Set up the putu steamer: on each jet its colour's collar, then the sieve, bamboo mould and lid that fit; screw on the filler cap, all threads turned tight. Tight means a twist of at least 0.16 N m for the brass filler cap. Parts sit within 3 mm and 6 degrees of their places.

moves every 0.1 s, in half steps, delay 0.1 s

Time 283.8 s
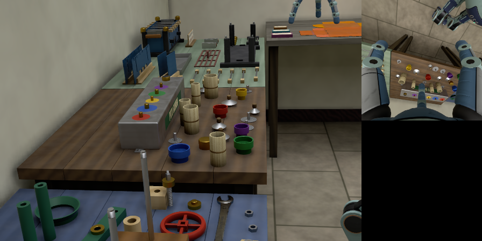C520 R609564647500600500462500407142t500418647i571541647m429541647e648460581

hold
B504499504
B516496513
B531493525
B545490537
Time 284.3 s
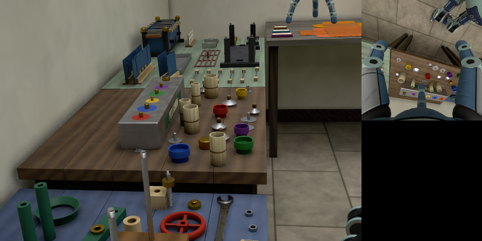C520 R605563648499600500464500407142t500418647i571541647m429541647e646461582

B553489544
B557489546
B553489543
B544491537
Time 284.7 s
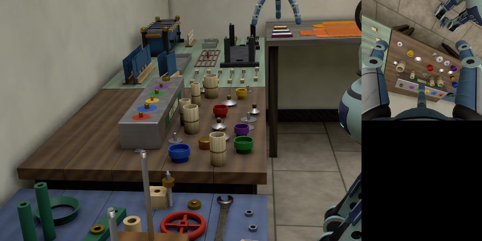C520 R574564654500600500477500403142t500418647i571541647m429541647e627460593

B533493528
B518496515
hold
hold
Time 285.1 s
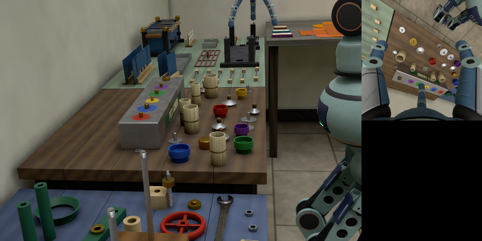C520 R558564655500600500484500401142t500418647i571541647m429541647e612460599

hold
hold
hold
hold
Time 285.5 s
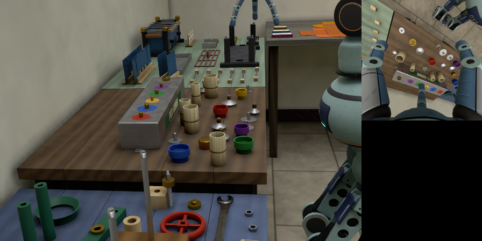C520 R560564655500600500484500401142t500418647i571541647m429541647e613461599

hold
R499510502t500505500i495497500m505497500
R493526506500502500500t500512500i490494500m510494500
R485550513500508500500i490494500m510494500
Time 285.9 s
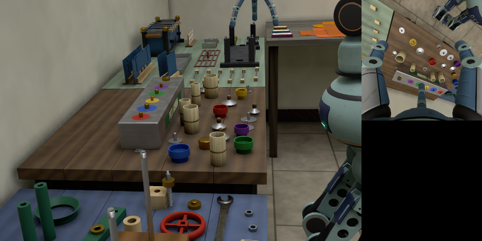C520 R559565655500600500483500401141t500421647i568539647m432539647e612461599

R481570518500516500500t500510499i491495499m509495499
R478586521500522500500t500506500i491495500m509495500
R474596524500526500500t500505500i490495500m510495500
R472600523502528501500t500505500i490494500m510494500
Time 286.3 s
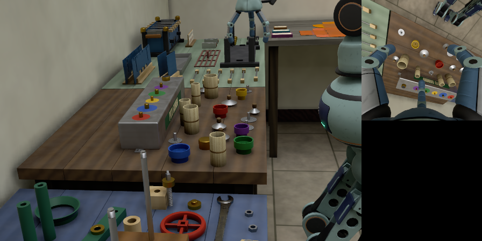C520 R555581659500600499471500404114t500434647i556532647m444532647e603463608

R475596522502526501500t500507500i490494500m510494500
R478582521502522501500t500508500i490494500m510494500
R481568518501518503500t500508500i490494500m510494500
R488550512501510503500t500508500i490494500m510494500
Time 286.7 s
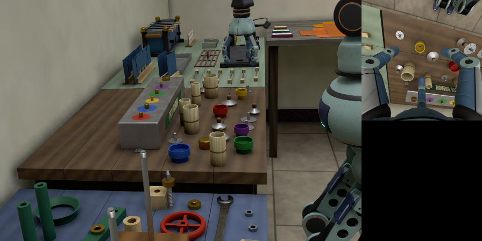C520 R550601664500600500454500411091t500442647i544525647m456525647e590471621

R495528507t500508500i490494500m510494500
R497512503t500509500i489494500m511494500
R497504501500500500500t500510500i495497500m505497500
Rt500512500i495497500m505497500
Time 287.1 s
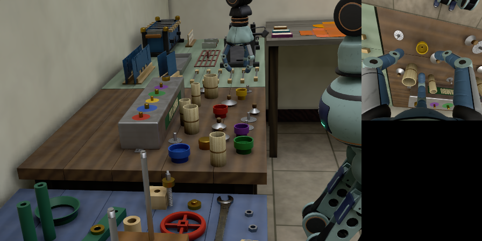C520 R548607665500600500452500413066t500452647i532519647m468518647e585475625

Rt500512500
Rt500502500i495497499m505497499
Rt500509497i485492495m515492495
Rt500504499i496498499m504498499
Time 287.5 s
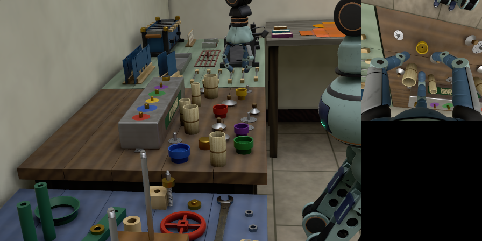C520 R548607665500600500452500413052t500462647i528516646m472516646e585475625

Rt500511498i491495497m509495497
Rt500500501i508504502m492504502
hold
R500502500
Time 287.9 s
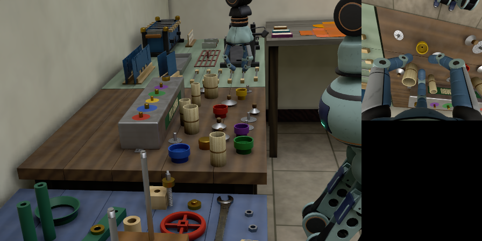C520 R548607665500600500452500413039t500470645i523513645m477513645e585475625

R500514500
R503530499
R503554499
R503574499
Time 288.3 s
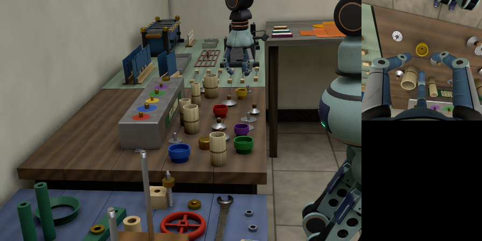C520 R548611665500600500452500413050t500467646i528516646m472516646e583477627

R503578499
R501568498
R500544500
R500526500
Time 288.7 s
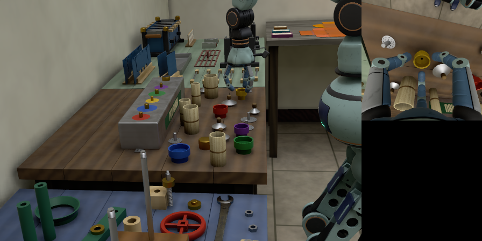C520 R549627665500600500452500413050t500467646i528516646m472516646e576486634

R500510500
hold
R500500500
hold
Rt500505500i496498500m504498500
Rt500511500i490495500m510495500
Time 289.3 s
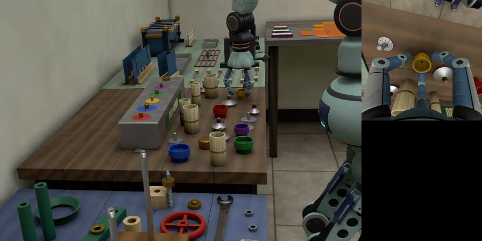C520 R549629665500600500452500413050t500467646i528516646m472516646e574488635

hold
Rt500501500i499499500m501499500
Rt500503498i494496497m506496497
Rt500509496i487492494m513492494
R500498500t500513495i483491492m517491492
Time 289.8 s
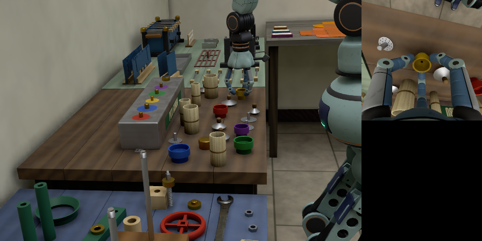C520 R549629665500600500452500413036t500474646i522513646m477513646e574488635

R498488499
R493476495
R479460484500502500500
R460448471500504500500
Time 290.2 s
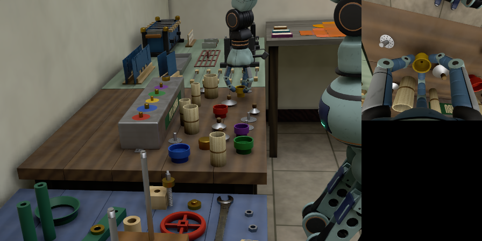C520 R548625664500600500451500413034t500476646i522512646m478512646e575486634

R443446462500506500500
R427450453500506500500
R420460447500506500500
R418466444
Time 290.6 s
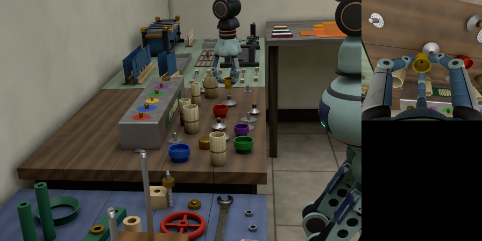C520 R535614655500600501448500415034t500476646i522512646m478512646e576481625

R414472442498504499500
R416476443498506499500
R416478443499506502500
R416478443499506502500
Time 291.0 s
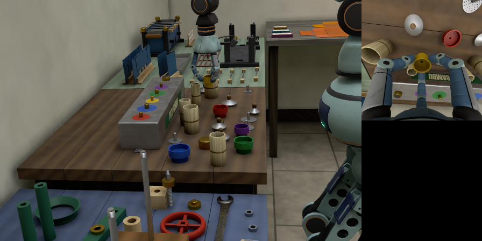C520 R516608642501600500445501417034t500476646i522512646m478512646e571482617

R415478441499506502500
R414478442499506502500
R416480443500504500500
R414480442500504500500
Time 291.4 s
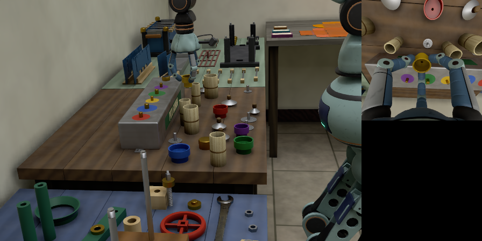C520 R498603630500600500441501419034t500476646i522512646m478512646e564485611

R414482442499506502500
R418484444499506502500
R426488450499504502500
R436494457499504502500
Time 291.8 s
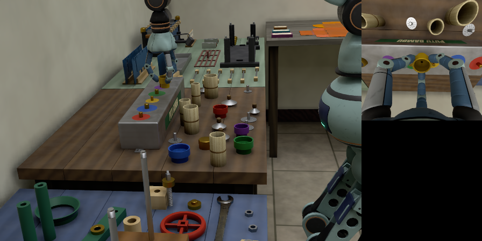C520 R480599617501600501438501422034t500476646i522512646m478512646e556493606

R456500472
R475502482
R488502493
hold
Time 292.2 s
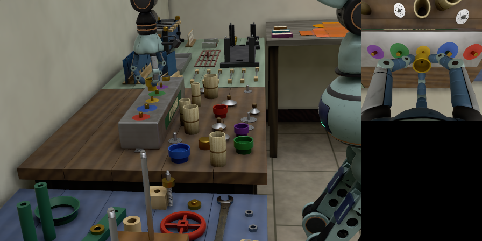C520 R471599611500600500437500423034t500476646i522512646m478512646e550500603

R500502500
hold
hold
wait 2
R499510497
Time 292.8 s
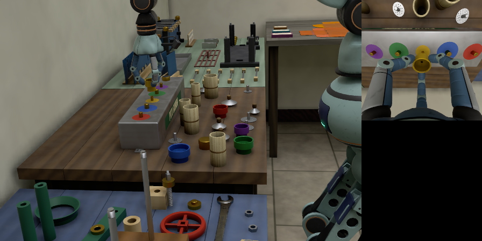C520 R471599611500600500437500423034t500476646i522512646m478512646e550500603

R497520497
R499524497
R499522497
R501520498
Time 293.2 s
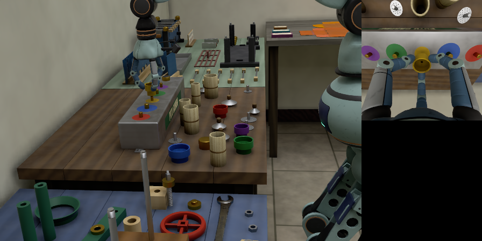C520 R471603611500600500437500423034t500476646i522512646m478512646e549502603

R500520500
R500518500
R500514500
R500508500
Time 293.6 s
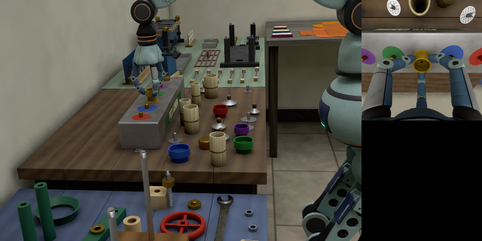C520 R471607610500600500437500423034t500476646i522512646m478512646e548504603

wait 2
Rt500506498i492496497m508496497
Rt500499500i499500500m501500500
Rt500498500i502501500m498501500
Rt500496500i503502500m497502500
Rt500491500i507504500m493504500
Ri508505500m492505500
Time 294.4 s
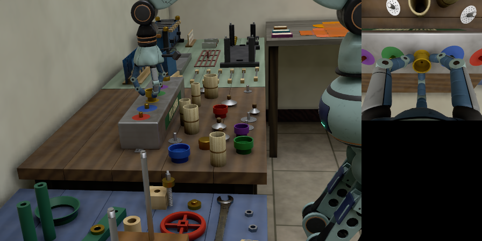C520 R471608610500600500437500423038t500473646i524513646m476513646e548504603

Rt500494501i506503501m494504501
hold
R500494500
R500482500
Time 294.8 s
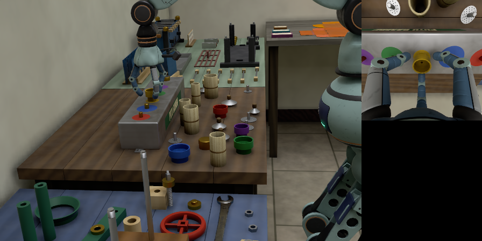C520 R471608610500600500437500423055t500465647i531517647m469518647e548504603

R506464496500502500500m501500500
R517446492500504500500
R539448480500506500500
R568466464500508500500
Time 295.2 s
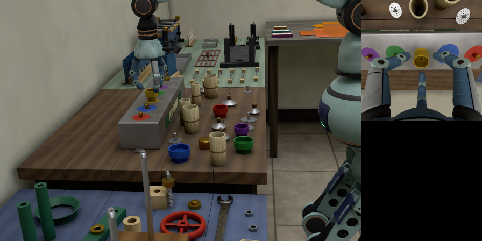C520 R473601610500600500436500424055t500465647i531517647m469518647e551499602

R586490455500510500500
R592504451499510497500
R589514452499510497500
R588522454498510499500
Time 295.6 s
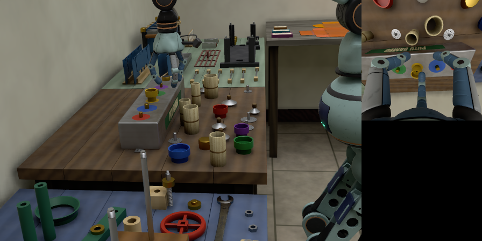C520 R490597601499600500431500428055t500465647i531517647m469518647e562486598

R589526452498508499500
R591526453501508498500
R588528454501510498500
R588532454498510499500
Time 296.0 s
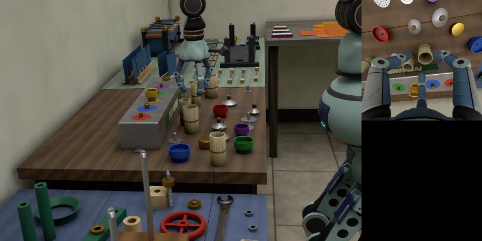C520 R509602591499600500426500433055t500465647i531517647m469518647e571478594

R586534453498510499500
R586536455499508497500
R577536460499508497500
R563538466500508500500
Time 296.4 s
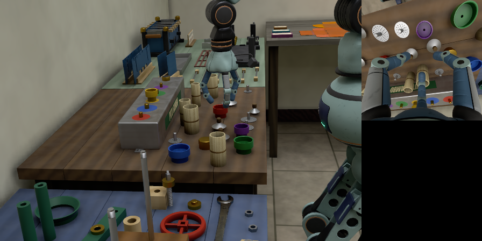C520 R528610581500600500421500438055t500465647i531517647m469518647e576475590

R543532477
R524524486
R510516493
R503510497
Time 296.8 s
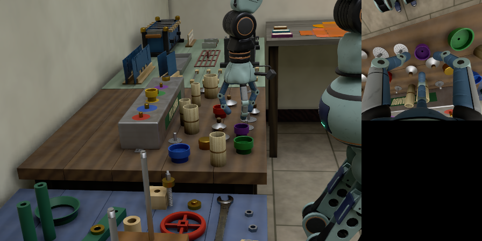C520 R538617575499600500419500441055t500465647i531517647m469518647e575476587

R500504500
hold
hold
hold
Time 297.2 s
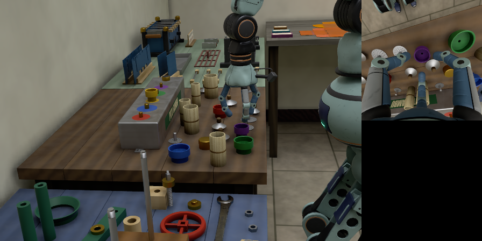C520 R538618575500600500419500441055t500465647i531517647m469518647e574476586

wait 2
R500512500
R500526500
R498540499
R500546500
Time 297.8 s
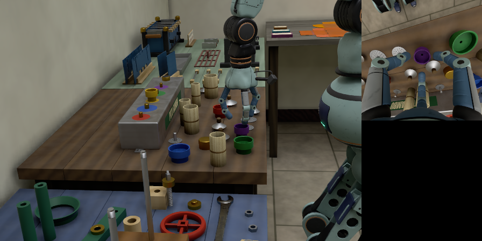C520 R538621575500600500419500441055t500465647i531517647m469518647e571478586

R500538500
R500522500
hold
hold
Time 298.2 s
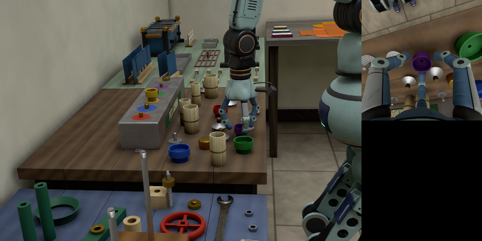C520 R538628575500600500419500441055t500465647i531517647m469518647e565483584

R500500500
hold
Rt500506500i494497500m506496500
Rt500512500i489494500m511493500
Rt500509500i492496500m508495500
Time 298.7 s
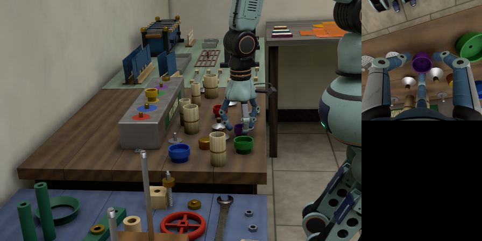C520 R538629575500600500419500441050t500468647i529516647m472517647e565484584

Rt500505499i494497498m506496498
Rt500509496i488493494m512493494
Rt500514494i482489491m518489491
R500498500t500514494
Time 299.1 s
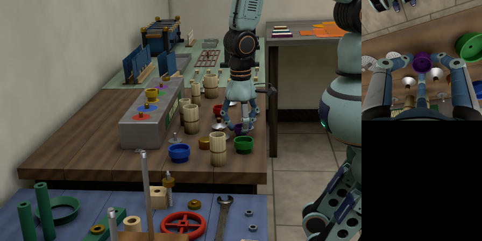C520 R538629575500600500419500441039t500473647i524514646m476514647e565484584

R500488500i483491492
R498474504
R487452514500498500500
R476436531500496500500
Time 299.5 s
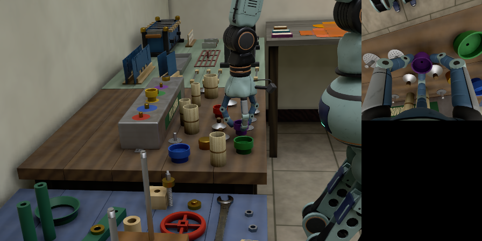C520 R538625576500600500419500441038t500473646i523514646m476514646e567482585

R459434549500492500500
R446442564500492500500
R441454570501492498500
R436462577500492500500
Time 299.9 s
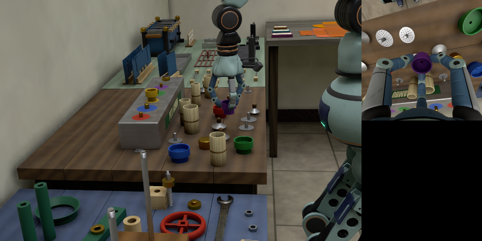C520 R528612587500600500422500437038t500473646i523514646m476514646e574475592

R432470579500492500500
R431476581502492501500
R431480581502492501500i484490493
R431484581502492501500
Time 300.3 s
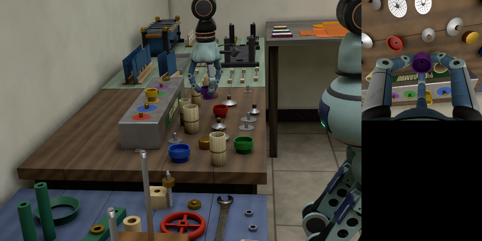C520 R514605604500600499426500432038t500473646i523514646m476514646e572477599

R431484581502492501500
R432484579502492501500
R431484581500492500500
R431486581500492500500
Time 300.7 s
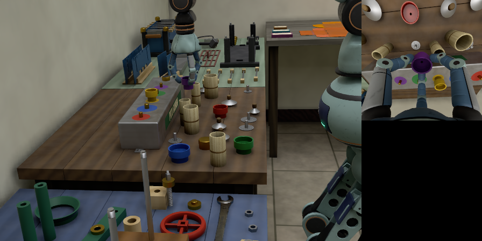C520 R499602621500600500431500428038t500473646i523513646m476514646e566483606

R431486581502492501500
R432488579501492503500
R439492574501492503500
R449496561502494501500
